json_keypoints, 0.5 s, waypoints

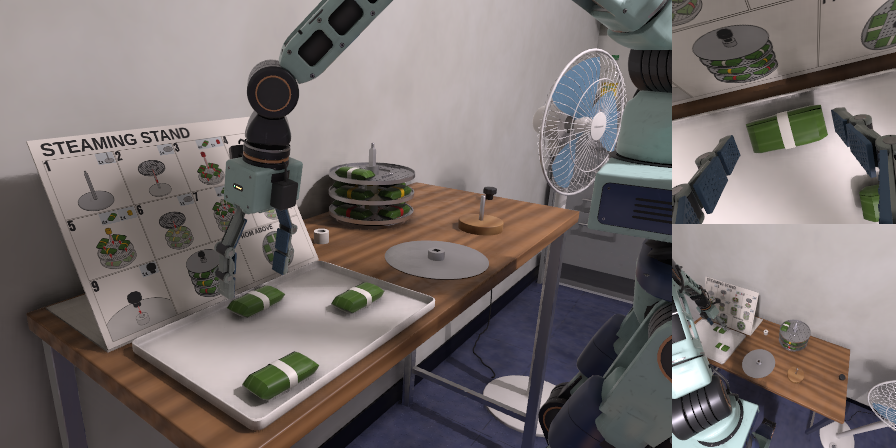R 515 383 60, 17 -1 -98, -7 -100 0, 99. Base. Camera 11 917 379, 53 -79 -31, -83 -56 1
{"arm": {"points": [493.7, 384.6, 178.3, 518.8, 442.5, 60.2, 510.5, 323.9, 60.1]}, "base": [0.0, 0.0, 0.000]}

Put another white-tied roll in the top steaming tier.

{"arm": {"points": [492.9, 383.4, 145.0, 517.9, 441.4, 26.9, 509.9, 322.8, 26.8]}}
